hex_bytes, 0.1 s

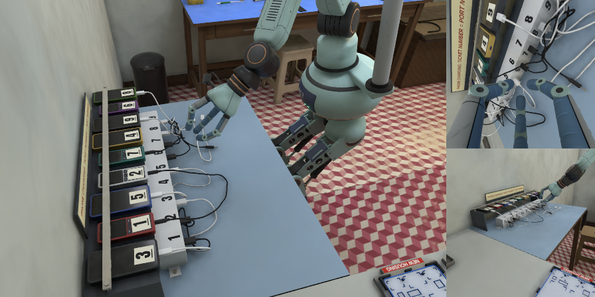R -74 561 708, -68 68 -27, 69 72 8, 26, tips 0 -21 147, 18 11 146, -19 11 146. Base. Camera 672, 0 66 75, 100 0 0

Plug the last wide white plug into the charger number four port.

8167F77F67FC7EB784B8E8007A180085282D8007AC82E800800800800
